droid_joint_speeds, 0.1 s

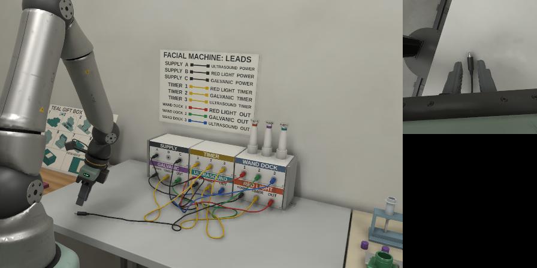R joints -22 18 -8 138 38 37 -139, 324 153 56, -18 29 -94, 86 51 0, 23. Torso joints 527. Base. Camera -280 -630 509, 82 51 -25, 53 -84 4

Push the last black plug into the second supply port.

[0.09, 0.26, 0.10, -0.02, 0.20, -0.19, -0.23, 0.79, -0.002, 0.000, 0.000, 0.00]
